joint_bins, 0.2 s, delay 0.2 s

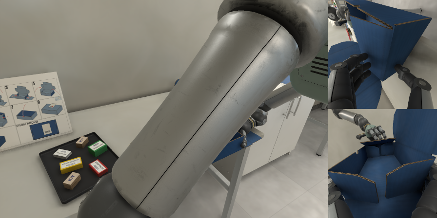R joints 33 31 -77 43 -44 67 89, 426 -105 32, -1 99 -11, 100 1 -4, 126, tips 0 -99 128, 23 97 132, 0 94 134, -23 94 134. L joints -9 47 -33 106 -22 -3 7, 424 116 78, 47 -71 -53, -2 59 -81, 55, tips 0 38 145, 23 -41 146, 0 -34 147, -23 -34 147. Torso joints 868. Base. Camera -91 509 577, 76 -43 -48, -48 -88 2

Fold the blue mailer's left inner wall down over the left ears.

128 128 128 128 128 128 128 255 128 128 128 128 128 128 128 128 128 128 128 128 132 123 121 139 134 86 115 70 128 127 129 128 128 128 128 129 129 128 129 129 128 128 128 128
